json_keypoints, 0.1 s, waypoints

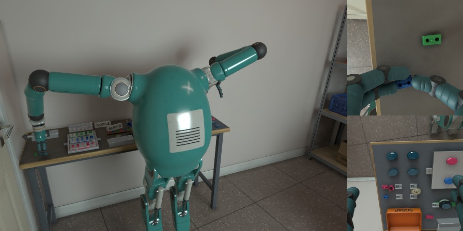R 251 -422 221, 0 -1 -100, 0 100 -1, 126, tips 0 -75 146, 12 74 147, -12 74 147. L 252 630 17, 1 0 -100, 100 -5 2, 10, tips 0 17 130, 12 -3 130, -12 -17 132. Base. Camera -1089 453 722, 85 -37 -38, -40 -92 1
{"right": {"points": [250.8, -421.3, 340.6, 251.0, -495.4, 221.2, 251.1, -349.3, 219.9], "thumb": [0.0, -74.9, 145.6], "index": [11.5, 73.7, 146.7], "middle": [-11.5, 73.7, 146.7]}, "left": {"points": [250.0, 629.8, 137.0, 266.6, 628.8, 17.2, 236.9, 630.3, 16.8], "thumb": [0.0, 16.9, 130.1], "index": [11.5, -3.3, 129.9], "middle": [-11.5, -16.6, 131.8]}, "base": [0.0, 0.0, 0.000]}

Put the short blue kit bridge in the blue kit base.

{"right": {"points": [251.1, -422.5, 340.0, 251.2, -495.4, 219.9, 251.4, -349.3, 220.0], "index": [11.5, 73.6, 146.8], "middle": [-11.5, 73.6, 146.8]}, "left": {"points": [251.8, 627.5, 146.8, 263.5, 626.5, 27.0, 243.5, 627.7, 26.7], "thumb": [0.0, 14.5, 128.5], "index": [11.5, -3.1, 129.9], "middle": [-11.5, -12.3, 129.7]}}
